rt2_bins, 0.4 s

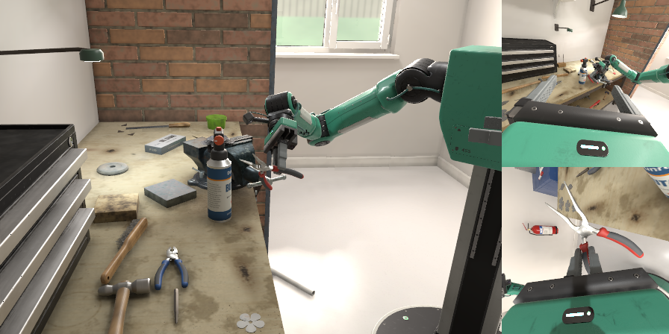R 514 -418 171, 65 49 -58, -18 -64 -75, 14. L 568 33 373, 4 -100 -7, -100 -3 -3, 110. Camera 1328 167 557, -72 -60 -36, -65 76 2

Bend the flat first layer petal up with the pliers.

0 103 111 141 174 122 92 255 128 128 128 128 128 128 0
